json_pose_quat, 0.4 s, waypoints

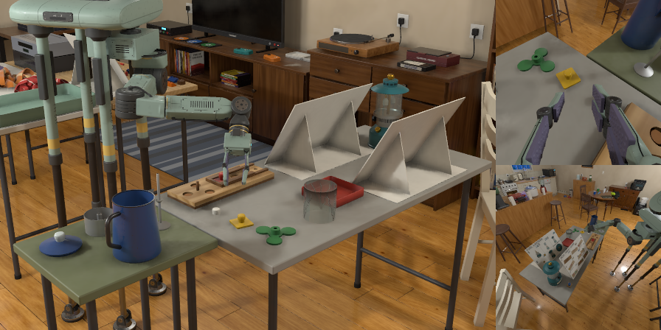R 699 -423 103, 15 -72 -68, -98 -22 1, 44. Base. Camera 1322 -2276 920, -28 89 -37, 95 30 0
{"arm": {"position": [0.699, -0.423, 0.103], "rotation": [0.254, 0.718, -0.570, 0.308], "gripper": 0.044}, "base": [0.000, 0.000, 0.000]}

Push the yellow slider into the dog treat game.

{"arm": {"position": [0.744, -0.491, 0.095], "rotation": [0.319, 0.583, -0.700, 0.261]}}
